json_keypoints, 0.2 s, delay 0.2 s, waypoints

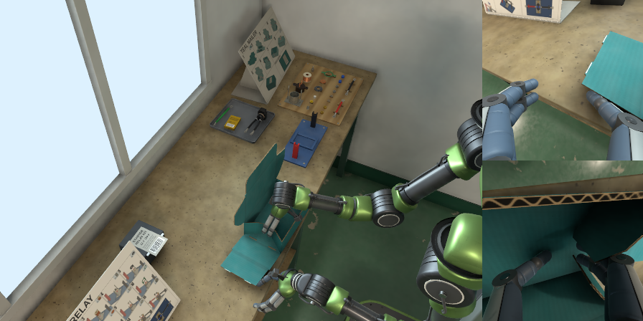R 604 -6 826, 17 27 -95, -1 96 27, 37, tips 0 -25 144, 12 29 147, -12 28 146. L 520 248 823, 66 43 -61, 42 -89 -18, 73, tips 0 45 145, 12 -45 146, -12 -45 146. Base. Camera 249 865 2243, 32 -58 -75, -88 -48 0
{"right": {"points": [583.3, -38.9, 939.5, 604.6, -33.8, 818.1, 604.0, 21.0, 833.6], "thumb": [0.0, -25.4, 144.1], "index": [11.5, 29.0, 146.7], "middle": [-11.5, 28.2, 146.3]}, "left": {"points": [440.2, 196.0, 896.7, 539.0, 206.6, 814.9, 500.2, 289.6, 831.8], "thumb": [0.0, 45.4, 145.2], "index": [11.5, -44.8, 146.4], "middle": [-11.5, -44.8, 146.4]}, "base": [0.0, 0.0, 0.000]}

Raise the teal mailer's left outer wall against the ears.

{"right": {"points": [583.5, -38.9, 931.8, 603.5, -33.3, 810.2, 603.0, 21.6, 826.1], "thumb": [0.0, -27.6, 145.2], "index": [11.5, 27.0, 146.4], "middle": [-11.5, 26.2, 146.0]}, "left": {"points": [442.3, 191.0, 897.7, 541.4, 200.8, 815.9, 502.0, 284.8, 832.5], "thumb": [0.0, 45.6, 145.1], "index": [11.5, -46.3, 146.6], "middle": [-11.5, -44.7, 146.4]}, "base": [-0.4, 0.4, 0.000]}
